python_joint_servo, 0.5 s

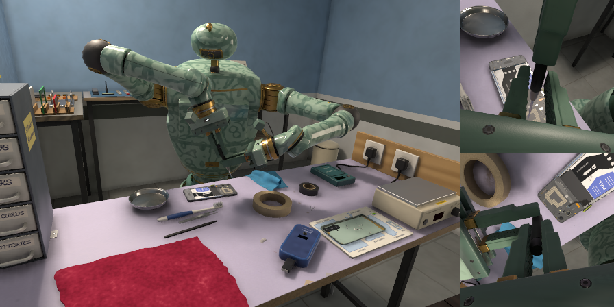R joints 138 23 -108 112 -87 61 -98, 494 17 138, 11 39 -92, -23 -89 -40, 11. L joints 103 47 -93 105 -48 55 -91, 499 36 108, -23 -88 -41, -97 26 -2, 18. Torso joints 139. Base. Camera 1282 -34 419, -94 9 -34, 8 100 5
right.servo_j([2.414, 0.404, -1.882, 1.957, -1.524, 1.065, -1.718])
right.gripper.move(0.011)
left.servo_j([1.799, 0.816, -1.618, 1.832, -0.846, 0.967, -1.587])
left.gripper.move(0.018)
torso.move(0.139)
base.move(0.000, 0.000, 0.000)

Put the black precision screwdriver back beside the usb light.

right.gripper.move(0.000)
left.servo_j([1.800, 0.816, -1.616, 1.832, -0.845, 0.969, -1.585])
left.gripper.move(0.012)
